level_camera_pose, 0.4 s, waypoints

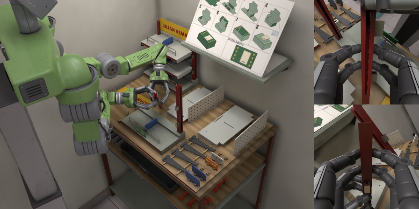R -69 984 1224, 100 0 -6, -4 63 -77, 12, tips 18 -14 145, 18 14 145, -18 14 146, -18 -14 145. L -60 1062 1291, -6 65 -76, -100 0 7, 13, tips 19 15 145, 18 -14 145, -18 -14 145, -18 15 145. Base. Camera 2062, -4 64 77, 100 6 0
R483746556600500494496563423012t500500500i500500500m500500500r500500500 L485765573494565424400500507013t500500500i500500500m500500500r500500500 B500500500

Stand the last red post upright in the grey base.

R483746556600500494496564423000t500524488i500467481m500466479r500533480 L485765573494565424400500507024t500507501i500493501m500493501r500507501 B499500500
